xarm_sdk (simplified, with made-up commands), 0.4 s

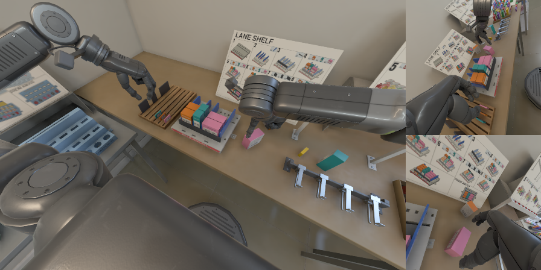R 439 19 110, -1 -2 -100, 90 -44 0, 88, tips 14 -4 125, 24 98 125, 7 98 126, -10 41 66, -22 39 60. L 305 400 207, 0 0 -100, -70 71 0, 16, tips 14 -31 124, 24 -62 125, 6 -62 125, -10 -40 66, -22 -39 60. Base. Head 29 52. Camera 85 40 499, 49 30 -82, 49 -87 -3
right.set_servo_cartesian([438.7, 19.0, 110.5, 179.9, 1.0, 63.7])
right.set_gripper_position(775)
right.move_thumb(14.5, -4.5, 124.6)
right.move_index(24.1, 98.3, 125.4)
right.move_middle(6.6, 97.8, 125.7)
right.move_ring(-10.3, 40.5, 66.3)
right.move_little(-21.7, 39.0, 59.6)
left.set_servo_cartesian([304.7, 400.5, 207.0, 179.9, -0.2, -135.4])
left.set_gripper_position(140)
left.move_thumb(14.5, -31.5, 123.8)
left.move_index(23.9, -62.3, 125.0)
left.move_middle(6.0, -62.2, 125.0)
left.move_ring(-9.7, -40.0, 65.7)
left.move_little(-21.5, -38.8, 59.6)
base.move(0.0, 0.0, 0.0)
head.move(29.3, 52.1)

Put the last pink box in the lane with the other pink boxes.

right.set_servo_cartesian([439.6, 19.5, 103.7, 179.7, 0.0, 59.2])
right.set_gripper_position(774)
right.move_middle(6.5, 98.0, 125.7)
right.move_ring(-10.4, 40.6, 66.4)
right.move_little(-21.4, 38.9, 59.7)
left.set_servo_cartesian([304.9, 400.2, 207.1, 179.9, -0.2, -135.4])
left.set_gripper_position(143)
left.move_thumb(14.5, -31.6, 123.8)
left.move_middle(6.0, -62.1, 124.6)
left.move_ring(-9.7, -40.0, 65.0)
left.move_little(-21.4, -38.8, 59.7)
base.move(-0.1, 0.1, 0.0)
